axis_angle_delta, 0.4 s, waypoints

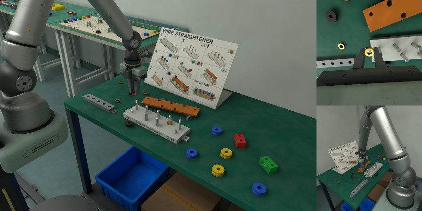R 438 -127 91, 0 0 -100, 1 -100 0, 21. Base. Camera -240 -802 627, 66 53 -54, 63 -78 1

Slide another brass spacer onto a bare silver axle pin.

position: -4.3 -14.1 1.3; rotation: -0.30 0.82 -0.48 0.2; gripper: 0.0
base: 0.0 0.0 0.0
